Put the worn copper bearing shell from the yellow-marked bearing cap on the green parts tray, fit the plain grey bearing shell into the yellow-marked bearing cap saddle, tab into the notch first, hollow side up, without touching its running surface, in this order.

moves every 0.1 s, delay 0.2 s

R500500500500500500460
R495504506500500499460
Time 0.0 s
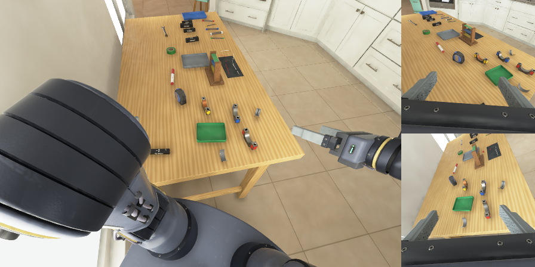C555 R572590312456549575589537527110e576538196 L445597335548542577584502446110e478531262

R487509516500500498460
R479516527500500496500
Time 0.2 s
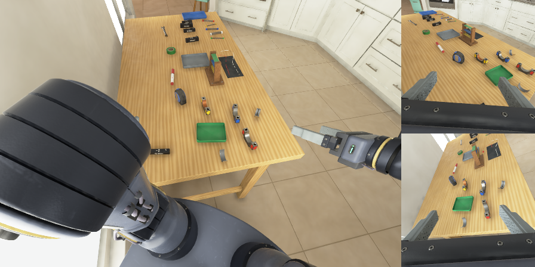C555 R572590312456549576589537527110e576538196 L446597335548542577584502446110e478531262

R474520534501501495460
R471522536501501495460
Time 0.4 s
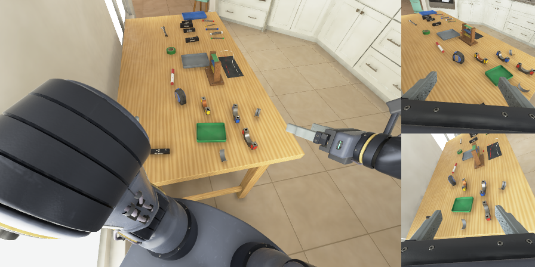C555 R568593317457550575589535527087e577538199 L446597335548542577584502446110e478531263

R470523537501500495468
R470523538501500495500
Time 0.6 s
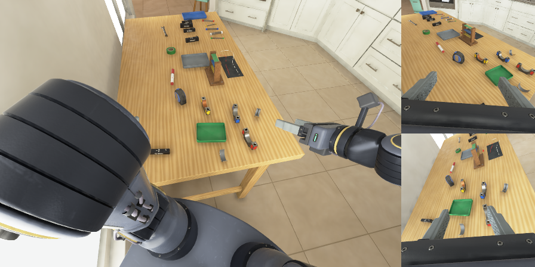C555 R564597323459551576591533527067e581536207 L446597335548542577584502446110e478531262

R471523538501501495500
R471523538501501494500
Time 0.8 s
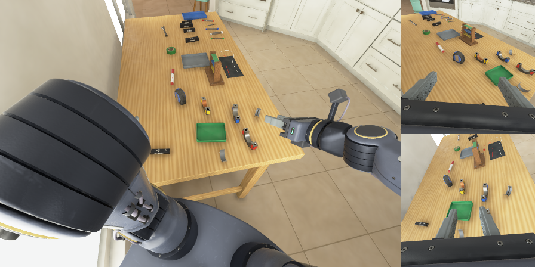C555 R557602331461552576592529527038e584535217 L446597335548542577584502446110e478531262

R471523538501501494500
R471521537501501495500
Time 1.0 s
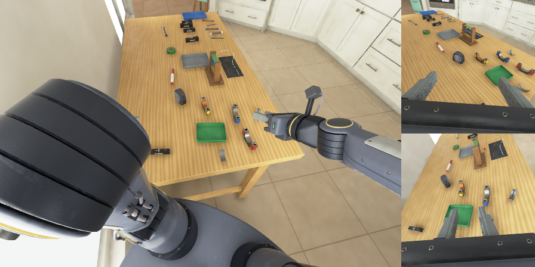C555 R550608342464554576593524527035e586535229 L446597335548542577584502446110e478531262

R472521537501501495500 L500499499
R471521537501500495500
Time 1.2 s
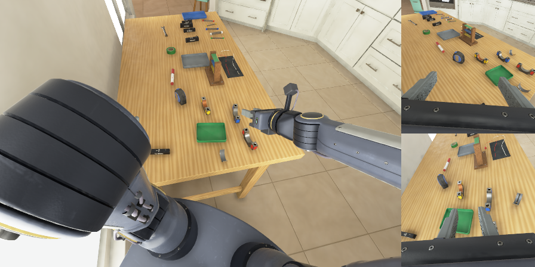C555 R543614350467555576594520526035e588537242 L446597335548542577584502446110e478531262

R471521537501500495500
R471522538501501494500
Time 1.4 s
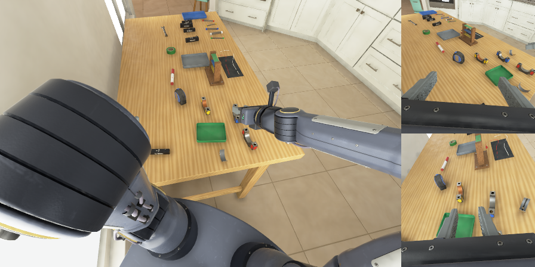C555 R537619358469556577595517526035e591542255 L445597335548542577584502446110e478531262

R471524537500501494500
R472525535498500494500
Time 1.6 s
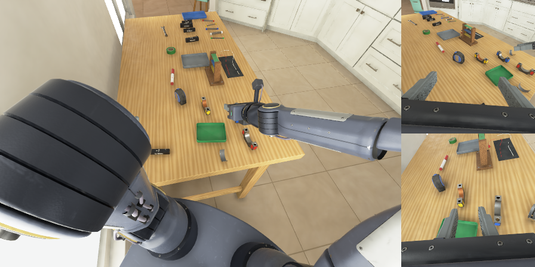C555 R531624366471557577596513526035e588546266 L445597335548542577584502446110e478531262

R474525533496500494500
R476526532495500494500e466522533
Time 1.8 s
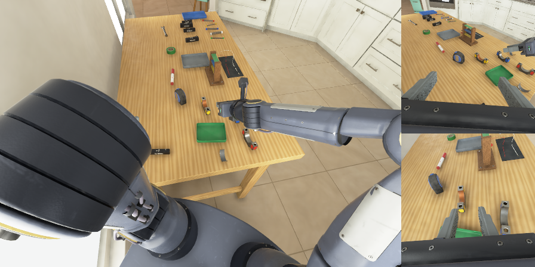C555 R525629374474559576596509526035e583550276 L445597335548542577584502446110e478531262

R477527530495500494500e477531534
R481525526495500495500e484532530
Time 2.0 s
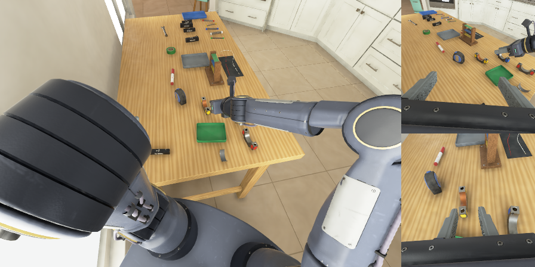C555 R519635382477563574597505525035e574554284 L445597335548542577584502446110e478531262

R485519520495500495500
R491510511497500497500
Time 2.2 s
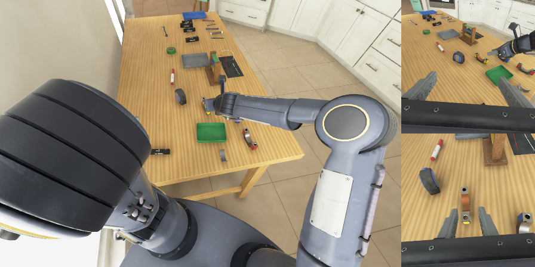C555 R515642388480567571597502525035e569560291 L446597335548542577584502446110e478531262

R496504503
hold
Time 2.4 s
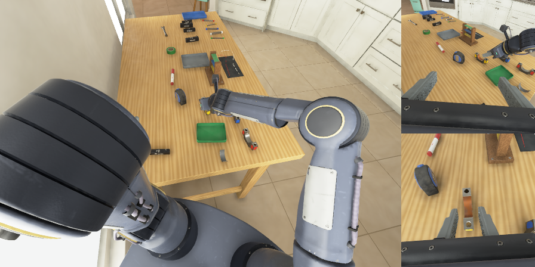C555 R512646392482571568597500525035e566567297 L445597335548542577584502446110e478531262

hold
hold
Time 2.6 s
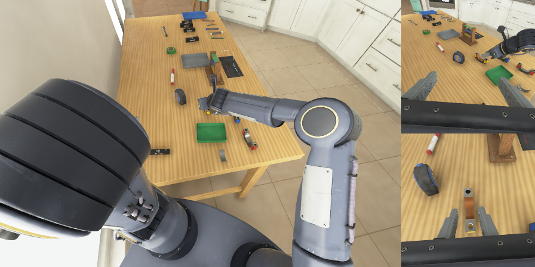C555 R511646392482571568597500525035e565569298 L446597335548542577584502446110e478531262

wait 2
R501498498
hold
R501498499
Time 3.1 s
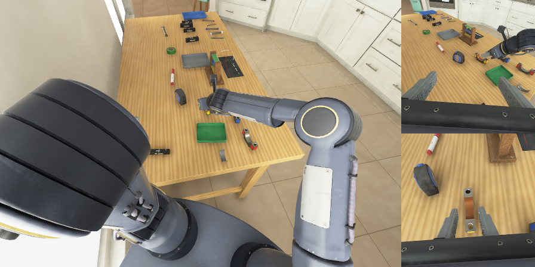C555 R511646393482571568597500525035e565568298 L445597335548542577584502446110e478531262

hold
R501499499
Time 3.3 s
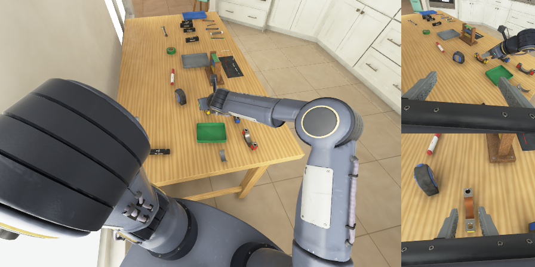C555 R511646392482571568597500525035e565568298 L445597335548542577584502446110e478531262

R500501500500500500493
R499506507
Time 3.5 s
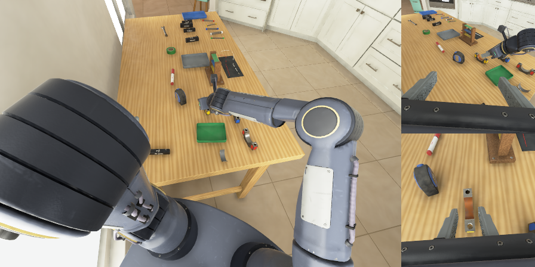C555 R511646392482571568597500525035e566568298 L445597335548542577584502446110e478531262

R497513514
R497517514
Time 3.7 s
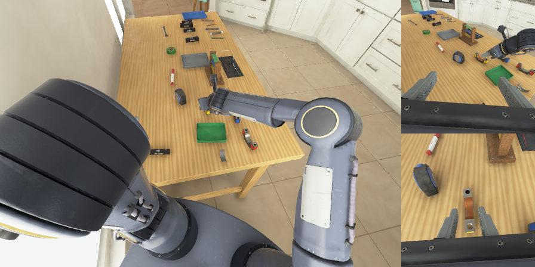C555 R511646393482571568597500525035e565569298 L445597335548542577584502446110e478531262

R498518510
R499516506
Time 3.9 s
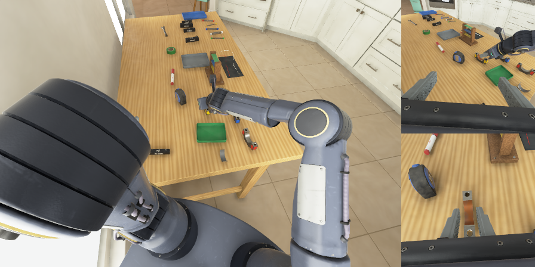C555 R511650397482571568597500525028e564572300 L445597335548542577584502446110e478531262

R499514503
R499508500
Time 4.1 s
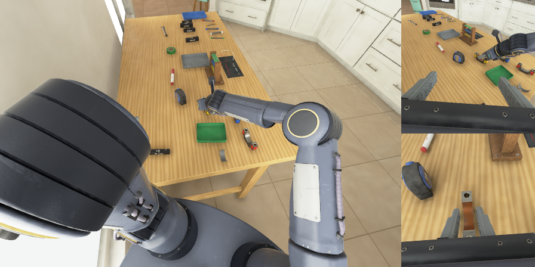C555 R510653398482571568597500525028e563576303 L446597335548542577584502446110e478531262

hold
R501499499
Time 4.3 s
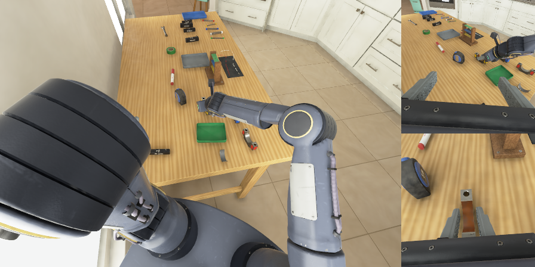C555 R510657399482571568597500525028e562578304 L445597335548542577584502446110e478531262

hold
R501499499500500500497
R500499499500500500496
hold
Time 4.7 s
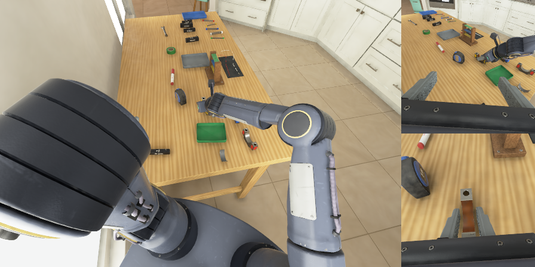C555 R510657399482571568597500525028e562579304 L445597335548542577584502446110e478531262

hold
R501498498500500500497
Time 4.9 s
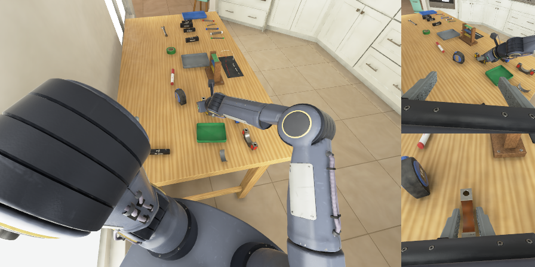C555 R510657400482571568597500525025e562579304 L445597335548542577584502446110e478531262

hold
R501499499501500500497
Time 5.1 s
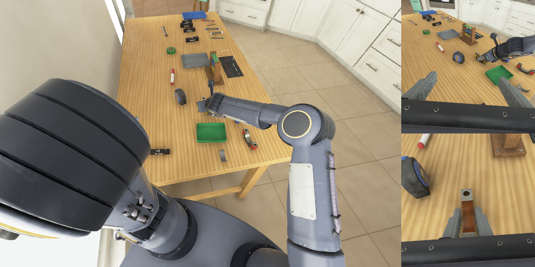C555 R510657399482571568597500525021e562579304 L445597335548542577584502446110e478531262

hold
R500500499500500500500
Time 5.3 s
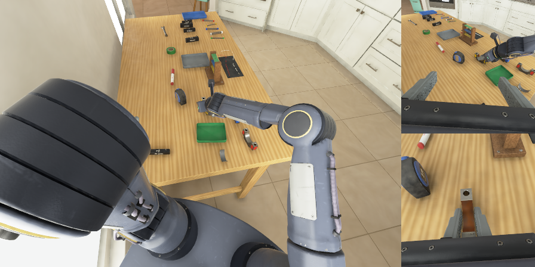C555 R510657399482571568597500525020e562579304 L445597335548542577584502446110e478531262

hold
hold
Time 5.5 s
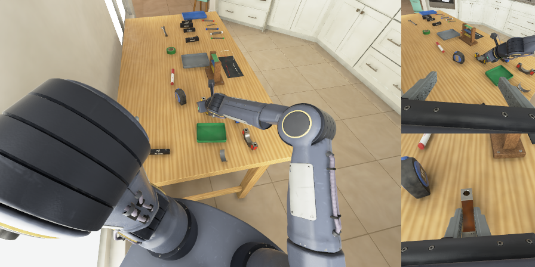C555 R510657399482571569597500525020e562578304 L446597335548542577584502446110e478531262

hold
R500494499
R500486498
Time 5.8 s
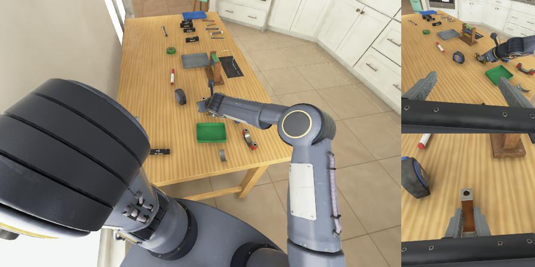C555 R510657399482571568597500525020e562578304 L445597335548542577584502446110e478531262

R501472497
R502465491
